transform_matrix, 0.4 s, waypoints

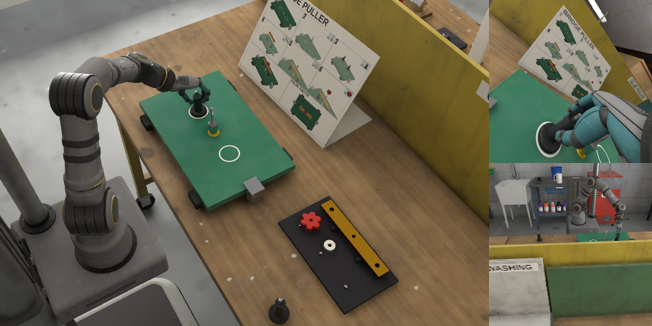R 450 262 93, 23 -6 -97, 90 -36 24, 22, tips 13 21 105, 18 55 106, 4 56 105. Base. Camera 30 -715 1176, 31 52 -79, 86 -51 0
matrix: 0.364 0.902 0.232 0.450 0.931 -0.360 -0.059 0.262 0.030 0.237 -0.971 0.093; gripper: 0.022; thumb: 0.013 0.021 0.105; index: 0.018 0.055 0.106; middle: 0.004 0.056 0.105
base: 0.000 0.000 0.000

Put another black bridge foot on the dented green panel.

matrix: 0.372 0.899 0.232 0.450 0.928 -0.368 -0.062 0.256 0.029 0.238 -0.971 0.142; gripper: 0.040; thumb: 0.013 0.012 0.105; index: 0.018 0.066 0.106; middle: 0.004 0.066 0.105
